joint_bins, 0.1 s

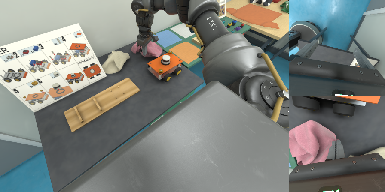R joints 102 34 -122 60 -73 21 94, 632 -423 843, 0 0 -100, -38 92 0, 2. L joints 135 52 -132 116 -75 21 -118, 450 400 961, 0 0 -100, 100 9 0, 110. Torso joints 640. Base. Head -36 58. Camera 107 -41 1322, 43 -31 -84, -58 -81 0

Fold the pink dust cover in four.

129 128 128 127 127 129 127 0 128 128 128 128 128 128 128 255 127 128 128 128 128 128
